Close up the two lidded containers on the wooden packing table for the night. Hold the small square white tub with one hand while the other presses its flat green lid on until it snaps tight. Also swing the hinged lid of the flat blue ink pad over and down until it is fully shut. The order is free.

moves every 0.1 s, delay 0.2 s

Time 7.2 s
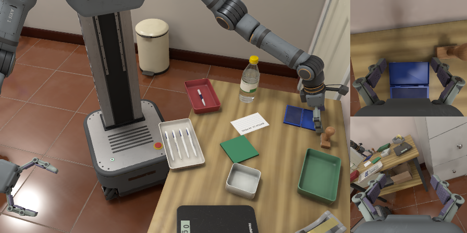C545 R414683362593528477467540414106e360640452 L629704451539591485465500406106e545629508

L499499501500500500493
hold
hold
hold
hold
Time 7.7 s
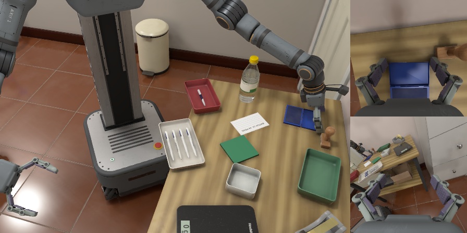C545 R414683362593528477467540414106e360640452 L629704451539591485465500406100e545629508

hold
L499499500500500500503
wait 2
L499498501500500499497
hold
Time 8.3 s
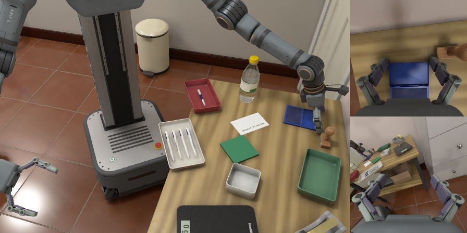C545 R414683362593528477467540414106e360640452 L629704451539591485465500406103e545629508

hold
L500496501500499501500
L499492501
L498487501501500502500
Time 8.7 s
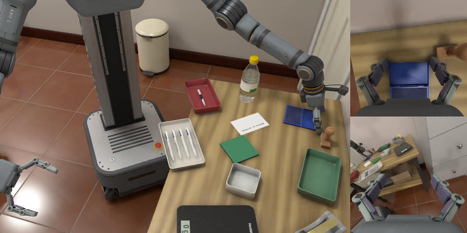C545 R414683362593528477467540414106e360640452 L629704451540591485465500406100e545629508

L497485501501500502500
L496485502501500502500
L495486503
L494486503500500500500
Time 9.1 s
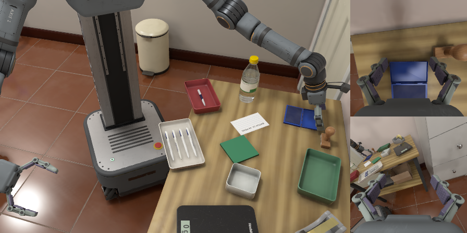C545 R414683362593528477467540414106e360640452 L628701451538591486465500406100e546629509

L493486504499500498500
L492487504498500496500
L491488504498500495500
L490489504498500494500
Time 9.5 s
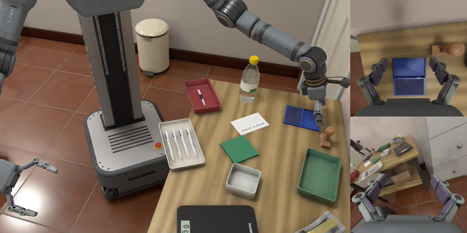C545 R414683362593528477467540414106e360640452 L627696451538591486465500406100e546630514

L489490504497500494500
L488492505497500493500
L489492505497500492500
L488494505497500492500
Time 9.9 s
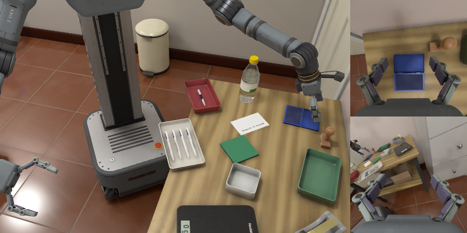C545 R414683362593528477467540414106e361640452 L623692453546587484465500406100e545633526

L489495505497500492500
L491496504497500494500
hold
hold
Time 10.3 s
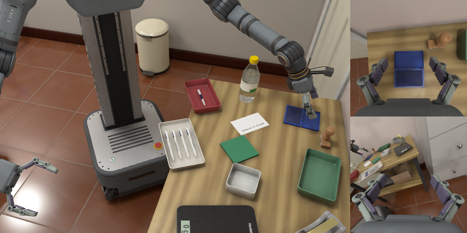C545 R414683362593528477467540414106e361640452 L618690454554582480466500406100e543635534

hold
hold
hold
L503503499501501502503
L508508498502501504500
